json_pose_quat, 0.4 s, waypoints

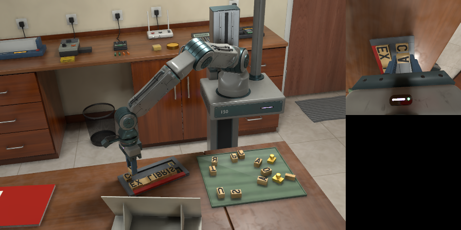R 454 -496 57, 0 0 -100, -93 -38 0, 35. Base. Camera 1616 -417 928, -87 7 -49, 11 99 -5
{"arm": {"position": [0.454, -0.496, 0.057], "rotation": [0.000, 0.831, -0.557, 0.002], "gripper": 0.035}, "base": [0.000, 0.000, 0.000]}

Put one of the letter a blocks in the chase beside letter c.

{"arm": {"position": [0.454, -0.496, 0.035], "gripper": 0.027}, "base": [-0.001, 0.000, 0.000]}
